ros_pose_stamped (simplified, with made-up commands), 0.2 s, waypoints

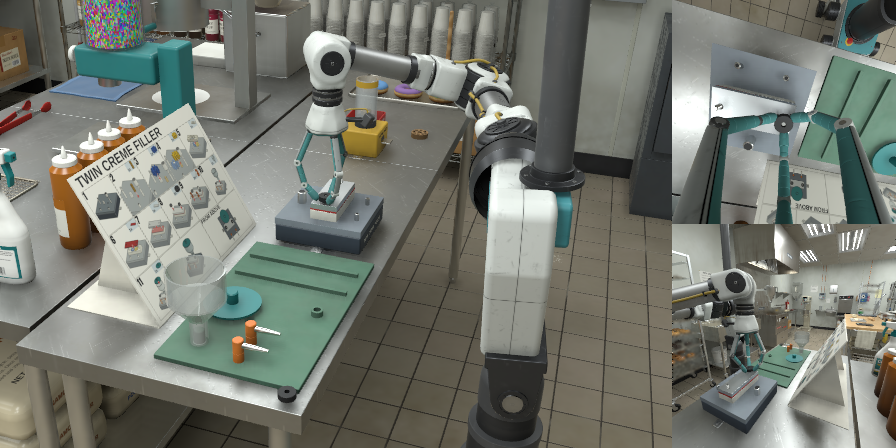R 396 -410 107, 0 0 -100, 39 92 0, 24, tips 0 -18 199, 15 9 199, -16 9 199. Base. Camera 101 1039 808, 16 -87 -46, -98 -20 2
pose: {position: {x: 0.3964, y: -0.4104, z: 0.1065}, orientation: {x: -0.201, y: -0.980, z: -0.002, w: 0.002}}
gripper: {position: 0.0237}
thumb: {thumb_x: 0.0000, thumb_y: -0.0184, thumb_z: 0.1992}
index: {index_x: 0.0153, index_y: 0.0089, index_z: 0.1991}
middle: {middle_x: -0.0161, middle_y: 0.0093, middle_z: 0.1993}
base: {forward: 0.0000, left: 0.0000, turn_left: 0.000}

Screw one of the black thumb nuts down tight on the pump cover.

pose: {position: {x: 0.3973, y: -0.4100, z: 0.1067}, orientation: {x: -0.420, y: -0.908, z: -0.003, w: 0.002}}
gripper: {position: 0.0306}
thumb: {thumb_x: 0.0000, thumb_y: -0.0222, thumb_z: 0.1997}
index: {index_x: 0.0178, index_y: 0.0107, index_z: 0.1994}
middle: {middle_x: -0.0186, middle_y: 0.0111, middle_z: 0.1994}
base: {forward: 0.0000, left: -0.0002, turn_left: 0.000}
